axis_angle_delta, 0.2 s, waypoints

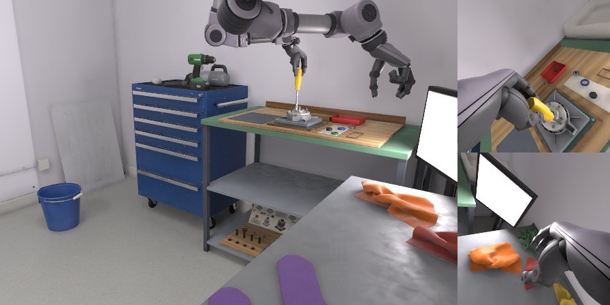R 380 -401 1121, 0 0 -100, 98 -17 0, 53, tips 15 13 124, 24 81 125, 5 81 126, -11 40 66, -27 38 59. L 399 380 1114, 3 -3 -100, -87 -49 -1, 21, tips 15 -25 124, 22 -61 126, 5 -61 125, -12 -43 55, -28 -40 51. Base. Camera -215 -1330 1243, 15 95 -29, 99 -16 1

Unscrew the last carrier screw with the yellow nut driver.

right position: 0.0 0.1 0.0; rotation: -0.81 -0.45 -0.37 0.1; gripper: 5.3; thumb: 0.1 -0.1 0.0; index: 0.0 0.0 0.0; middle: 0.0 0.0 0.0; ring: 0.0 0.0 0.0; little: 0.0 0.0 0.0
left position: -1.2 1.4 0.2; rotation: -0.01 0.00 -1.00 28.2; gripper: 0.6; thumb: 0.5 -3.8 -1.5; index: -0.2 2.1 -0.9; middle: 0.0 2.0 -1.2; ring: 0.0 0.0 0.0; little: 0.0 0.0 0.0
base: 0.0 0.0 0.0
